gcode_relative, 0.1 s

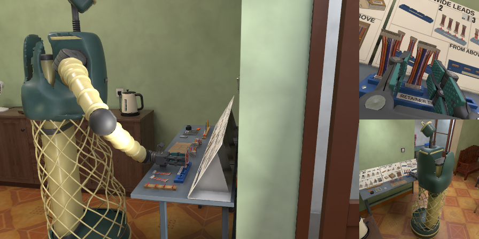R 671 -268 67, 99 -16 -2, -16 -99 1, 43. Base. Camera 745 -1822 675, -5 97 -24, 100 5 -2

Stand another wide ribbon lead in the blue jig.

G91 G1 X-0.6 Y-0.1 Z0.2 A0.0 B0.0 C0.0 S43.8
